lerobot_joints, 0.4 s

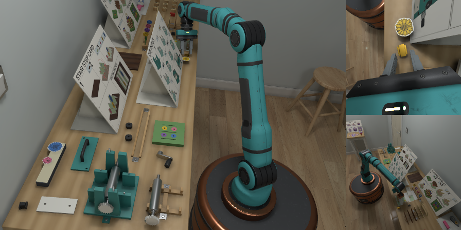R joints 84 26 82 6 97 13, 163 -735 826, 6 43 -90, 99 -14 0, 36. Camera 801 752 1783, -28 -69 -66, -95 30 9
{"j1.pos": 83.9, "j2.pos": 25.6, "j3.pos": 82.3, "j4.pos": 6.0, "j5.pos": 97.2, "j6.pos": 13.4, "grip.pos": 32}

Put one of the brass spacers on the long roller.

{"j1.pos": 83.8, "j2.pos": 25.5, "j3.pos": 83.1, "j4.pos": 6.0, "j5.pos": 96.3, "j6.pos": 13.4, "grip.pos": 32}
